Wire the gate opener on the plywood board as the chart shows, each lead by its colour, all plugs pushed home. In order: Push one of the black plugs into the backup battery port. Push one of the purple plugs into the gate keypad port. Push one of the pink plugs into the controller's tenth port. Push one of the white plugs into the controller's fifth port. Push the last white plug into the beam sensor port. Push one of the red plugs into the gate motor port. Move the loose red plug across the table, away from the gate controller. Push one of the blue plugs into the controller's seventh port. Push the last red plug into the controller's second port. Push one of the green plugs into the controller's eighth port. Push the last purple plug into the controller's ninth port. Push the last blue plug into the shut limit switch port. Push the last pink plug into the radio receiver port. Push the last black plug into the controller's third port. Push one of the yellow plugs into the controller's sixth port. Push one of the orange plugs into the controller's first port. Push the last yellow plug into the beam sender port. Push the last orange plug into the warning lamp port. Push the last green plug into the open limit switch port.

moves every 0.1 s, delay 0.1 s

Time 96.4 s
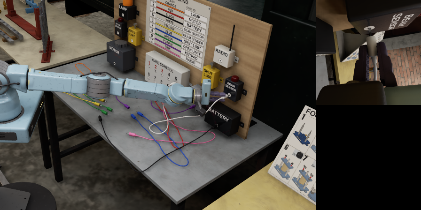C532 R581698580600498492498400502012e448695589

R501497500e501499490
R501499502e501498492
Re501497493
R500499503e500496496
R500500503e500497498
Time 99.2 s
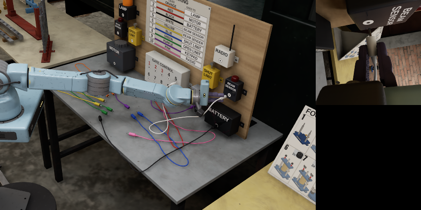C532 R579698579600496491496400504012e448696596

hold
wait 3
Re500496502
hold
Re500493501
R500500500e501491500
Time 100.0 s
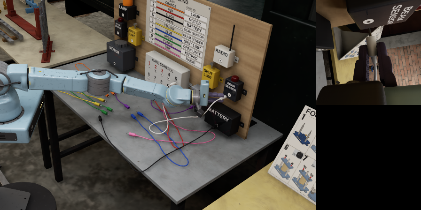C532 R579698579599496491496400504012e448694596

Re500492499
R500500500
Re501493498
hold
Re501492497
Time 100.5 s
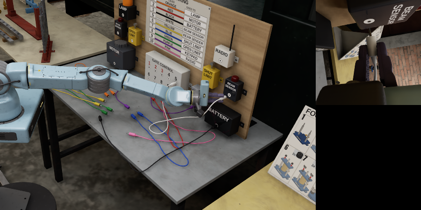C532 R579698579599496491496400504012e448690596

R500501500
hold
hold
Re501490495
R500500500e502486492
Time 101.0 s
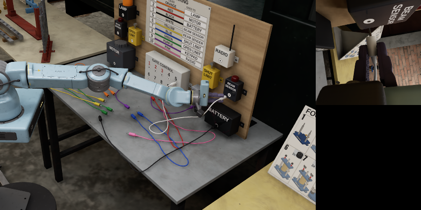C532 R579699579599496491496400504012e448688595

hold
hold
hold
hold
hold
R500500501501501502500
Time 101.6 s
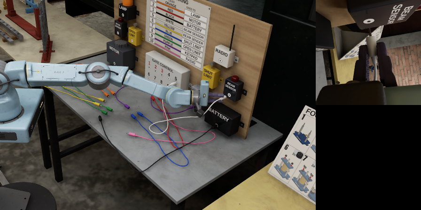C532 R579698579600496491496400504012e448686593

R500500502503502503500
R500499502503503503500
R499499501503503503500
R499499501503502503500
R499499500502502502500
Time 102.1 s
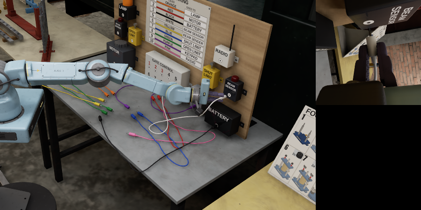C532 R579698580599502487502400499012e448683595

R500500500
hold
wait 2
R500499500
Re500500500
Re500503501
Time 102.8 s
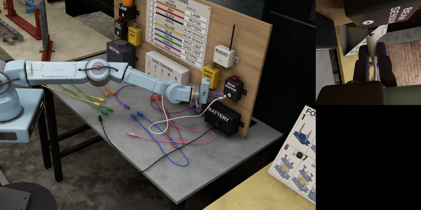C532 R579698580599503486502400498012e448683596

Re499504501
Re499504500
Re499504500
R500500500e499505500
R500501500
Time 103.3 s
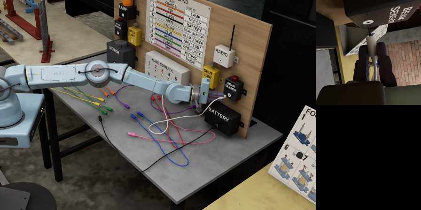C532 R579698580599503486502400498012e448685596

hold
hold
R500500500
hold
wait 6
R502500500499499499500
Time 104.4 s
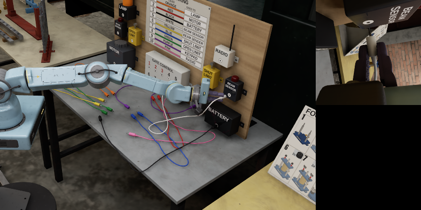C532 R579698579599503486502400498012e448686596

R504501500498498498500
R504502500499498498500
R503501501500498499500
R502499502500498500500
R502500502
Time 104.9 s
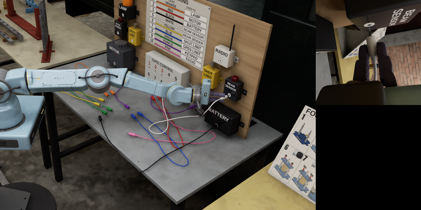C532 R580698580599500489500400499012e449690591

R502501501500499500500
R502501501500498500500
hold
R502499501500499500500
R502500501500499500500
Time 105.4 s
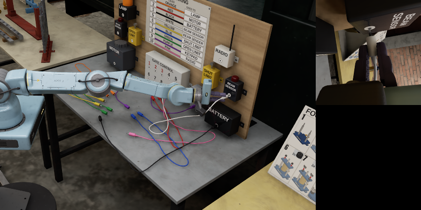C532 R581698580600500491500400499012e449694587

R502500501500499500500
hold
R501501501500500500500
hold
Re500504496
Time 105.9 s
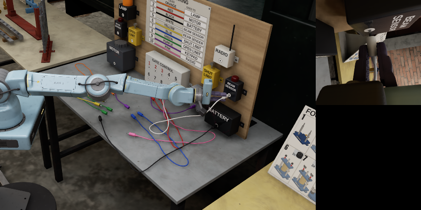C532 R582698581600500493500400499012e449695585

hold
hold
hold
R500501500500500501510
R500501500500500501504
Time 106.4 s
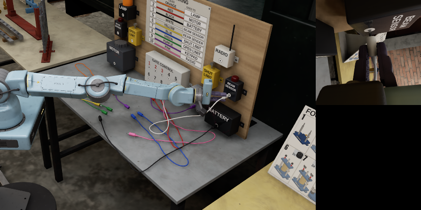C532 R582698581600500493500400499013e449696584

R500500500500500500500
hold
R500500500
R500501500
R500501500
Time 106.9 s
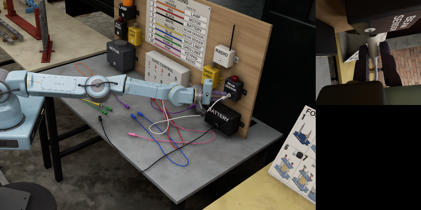C532 R582698581600500493500400499016e449696584

R499501500500501500500
hold
R499500500500501500500
R499500498
R498499500500501500500
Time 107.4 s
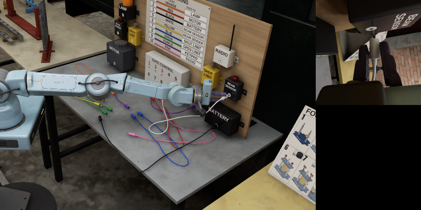C532 R581699580600501491500400499016e449694587

R498499499500502500500
R499500500
hold
hold
hold
hold
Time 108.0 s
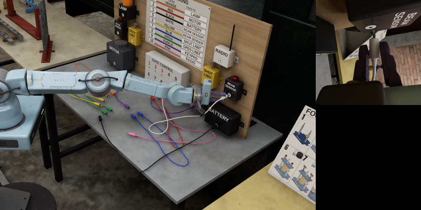C532 R581699580599501489500400499016e449692590

R500500500500500500492
R500500500500500500492
R500500500500500500493
R500500500500500500494
R500500500500500500494
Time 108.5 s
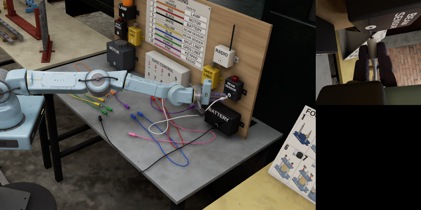C532 R581699580599501489500400499012e449692590

hold
hold
hold
R499500498500501500500
R498500495501504501500
R495500491501507501500
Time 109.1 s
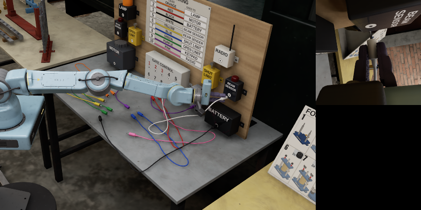C532 R580699579599501487501400499012e449692591

R493501488501509501500
R492500488502509501500
R493501490502508502500
R494499493502506501500
R494499494502506501500
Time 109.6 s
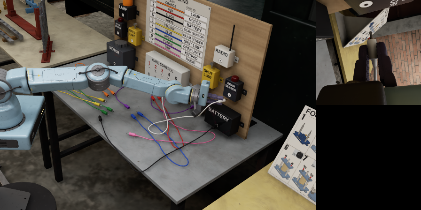C532 R577699574596504473503400495012e447690600

R494500492501507501500e498493506
R495501492501507501500
R494502491502507502500
R490502489504509503500
R486503487507513504500
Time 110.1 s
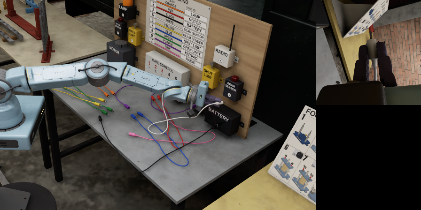C532 R573699569592508461504401490012e447684601

R483504484510516505500
R479505483513518505500
R475506482516520505500
R471508483518522505500
R470509484519522505500
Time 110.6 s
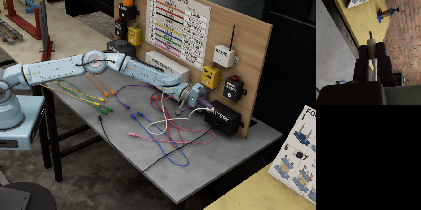C532 R561702560572529437504408462012e445671600

R469510486520522503500
R468511486520522501500
R467511488520522499500
R466512489520522497500
R465512490520522495500
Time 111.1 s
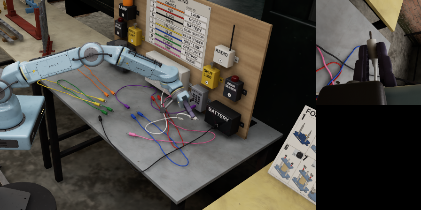C532 R543709554545556430481429432012e442660598

R465512490519522494500
R465512490519522492500
R466514490519522490500
R463516489518520489500
R460518488518519487500
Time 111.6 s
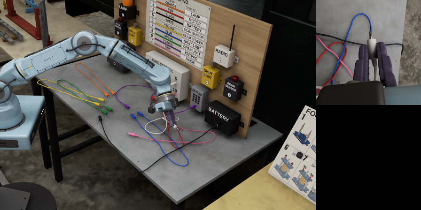C532 R524717550530574439443463427012e435646596

R459523484518517484500
R459530480517515483500
R465534480512511487500
R474537481507506492500
R484533487504503496500
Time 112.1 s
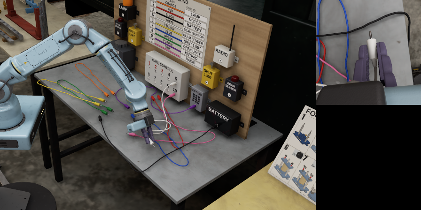C532 R504734541537579451422498438012e432640595

R493522494
R497512498
hold
R500500500
hold
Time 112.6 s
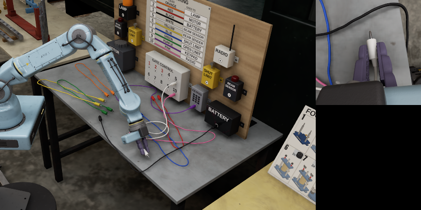C532 R502740539537579452421500439012e434643595

hold
hold
Re500498495
Re499496491
Re499496490
Re499496491
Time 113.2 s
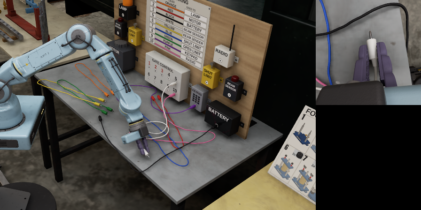C532 R502740539537579452421500439012e433642592

Re499496490
Re499496489
Re499496487
Re498496486
Re498496484
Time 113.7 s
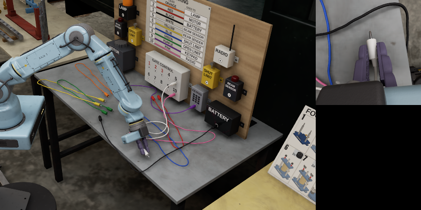C532 R502740539537579452421500439012e433640586

Re498496482
R500501500e498497481
Re498498480
R500500500e498498482
Re499498490
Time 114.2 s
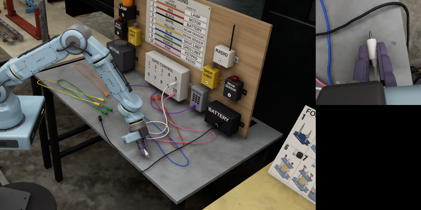C532 R502740539537579452421500439012e431638576

hold
hold
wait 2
R500502500
R500504501
R500506501
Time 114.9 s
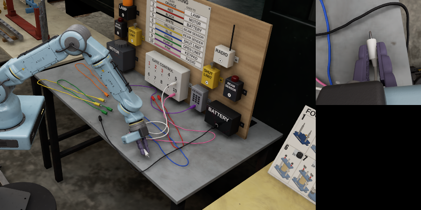C532 R502741539537579452421500439012e432639576

R500506500
R500505499
R500504500
R500503500
R500503500
